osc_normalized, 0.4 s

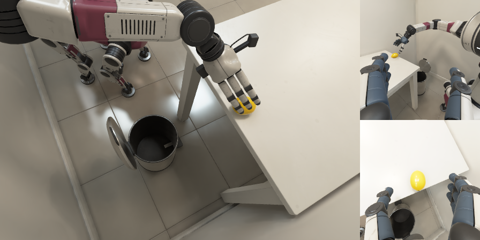R 722 -431 867, 66 3 -75, 41 -85 33, 120, tips 0 -69 145, 23 68 147, 0 68 147, -23 68 147. L 546 126 996, -11 -99 -9, -99 12 -7, 126, tips 0 76 145, 23 -74 147, 0 -74 147, -23 -74 147. Camera 619 -770 1371, -4 36 -93, 95 30 7

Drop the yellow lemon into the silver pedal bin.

[0.098, 0.001, -0.201, 0.007, 0.012, 0.014, -0.55, 0.000, 0.069, 0.000, 0.000, -0.068, 0.000, 0.000, -0.068, 0.000, 0.000, -0.068, 0.000, 0.000, 0.000, 0.000, 0.000, 0.000, 0.000, -1.00, 0.000, 0.000, 0.000, 0.000, 0.000, 0.000, 0.000, 0.000, 0.000, 0.000, 0.000, 0.000]
